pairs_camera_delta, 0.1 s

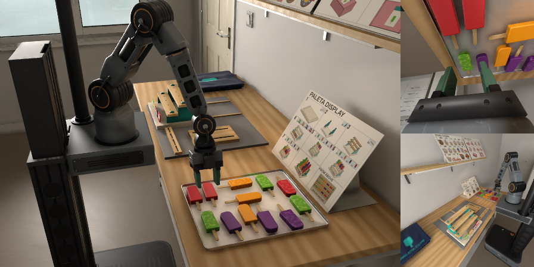R 23 151 1164, 7 97 24, 96 -13 23, 49. Base. Camera 775, -1 -89 -45

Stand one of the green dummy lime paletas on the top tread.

position x=+0 y=+43 z=-32 rotation rx=-1.0 ry=+0.1 rz=-0.2 | base forward=+0 left=+0 turn_left=+0.0
